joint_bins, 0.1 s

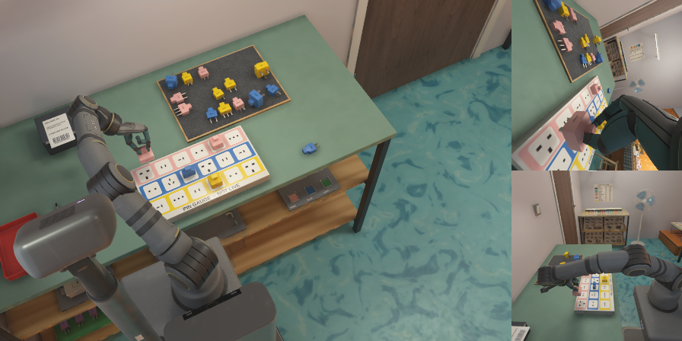R joints -32 50 -36 67 -11 94 84, 491 -9 131, -43 -2 -90, 0 -100 2, 5, tips 13 26 104, 13 50 106, 6 38 53. Torso joints 485. Base. Camera -441 36 1415, 48 -20 -85, -43 -90 -3

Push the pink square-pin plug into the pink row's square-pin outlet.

128 130 129 129 129 127 129 0 128 128 128 128 128 128 128 128 128 128 128 128 128
